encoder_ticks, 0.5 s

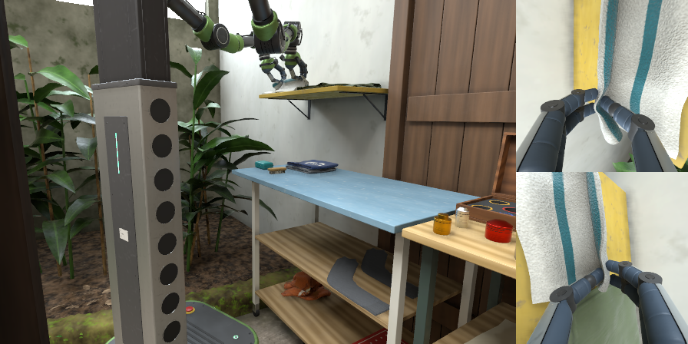R joints -18 46 69 6 -102 31, 803 -6 1263, 76 1 -65, 63 -27 73, 1, tips 0 -4 146, 12 13 147, -12 16 147. L joints -1 58 47 5 -99 -22, 868 153 1264, 66 -33 -68, -63 25 -73, 1, tips 0 5 147, 12 -13 146, -12 -13 146. Torso joints 840. Base. Camera -616 -838 1073, 78 61 -18, 61 -79 0
1843,2574,2833,2122,890,2400,1,0,-4,146,12,13,147,-12,16,147,2034,2713,2577,2103,924,1799,1,0,5,147,12,-13,146,-12,-13,146,840,0,0,2048

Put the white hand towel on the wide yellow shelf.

1841,2569,2847,2121,882,2402,0,0,23,129,12,-9,137,-12,-6,137,2035,2703,2600,2104,913,1800,0,0,-22,129,12,6,138,-12,6,137,840,79,-35,2049
